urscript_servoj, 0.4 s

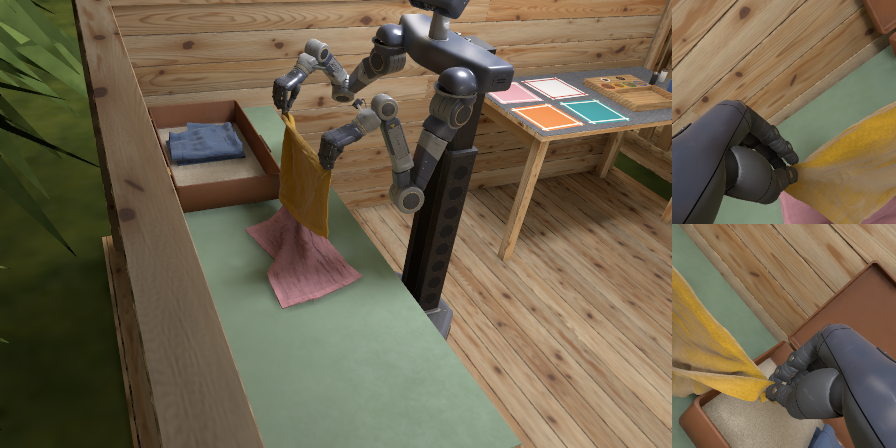R joints 72 51 -60 123 60 -80 5, 456 -222 322, 23 11 -97, 88 40 26, 0, tips 21 42 125, 23 55 127, 5 40 122, -13 47 122, -27 49 109. L joints 12 29 -23 131 0 -107 13, 455 162 321, 26 0 -97, -97 0 -26, 0, tips 13 -38 124, 21 -52 126, 3 -52 127, -12 -47 122, -28 -49 109. Torso joints 663. Base. Camera 1082 1537 1165, -36 -73 -58, -92 39 9
servoj([1.2535, 0.8926, -1.0525, 2.1489, 1.0493, -1.3953, 0.0823]) # right
rq_move(255) # right
set_thumb([0.021, 0.042, 0.125]) # right
set_index([0.023, 0.055, 0.127]) # right
set_middle([0.005, 0.040, 0.122]) # right
set_ring([-0.013, 0.047, 0.122]) # right
set_little([-0.027, 0.049, 0.109]) # right
servoj([0.2069, 0.5057, -0.3951, 2.2851, 0.0049, -1.8629, 0.2343]) # left
rq_move(255) # left
set_thumb([0.013, -0.038, 0.124]) # left
set_index([0.021, -0.052, 0.126]) # left
set_middle([0.003, -0.052, 0.127]) # left
set_ring([-0.012, -0.047, 0.122]) # left
set_little([-0.028, -0.049, 0.109]) # left
set_torso([0.663])
set_base([0.000, 0.000, 0.0000])

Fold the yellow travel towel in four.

servoj([1.2598, 0.8956, -1.0426, 2.1255, 1.0655, -1.3903, 0.0544]) # right
set_thumb([0.022, 0.086, 0.095]) # right
set_index([0.017, 0.022, 0.110]) # right
set_middle([0.006, 0.034, 0.117]) # right
set_ring([-0.013, 0.048, 0.122]) # right
set_little([-0.027, 0.050, 0.109]) # right
servoj([0.1855, 0.5156, -0.4064, 2.2643, -0.0134, -1.8555, 0.2542]) # left
set_thumb([0.022, -0.082, 0.097]) # left
set_index([0.019, -0.028, 0.112]) # left
set_middle([0.005, -0.035, 0.118]) # left
set_ring([-0.012, -0.046, 0.122]) # left
set_little([-0.028, -0.050, 0.109]) # left
set_base([-0.004, 0.005, 0.0025])
